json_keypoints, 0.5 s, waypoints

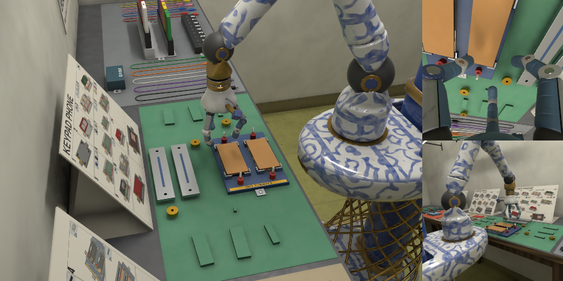R 434 -59 79, -1 0 -100, 96 -27 -1, 66, tips 0 -41 147, 35 20 146, -36 21 147. Base. Camera 662 822 768, -18 -77 -62, -97 23 -1
{"arm": {"points": [435.5, -59.0, 198.9, 392.4, -47.4, 79.4, 475.6, -71.0, 78.4], "thumb": [0.0, -41.4, 146.8], "index": [35.4, 20.5, 146.4], "middle": [-35.7, 20.7, 146.8]}, "base": [0.0, 0.0, 0.000]}

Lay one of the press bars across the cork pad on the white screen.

{"arm": {"points": [538.8, -22.0, 185.9, 493.8, -20.4, 66.5, 580.5, -24.2, 65.3], "thumb": [0.0, -41.7, 146.8], "index": [35.6, 20.5, 146.3], "middle": [-35.1, 20.3, 146.2]}, "base": [0.0, 0.1, 0.000]}
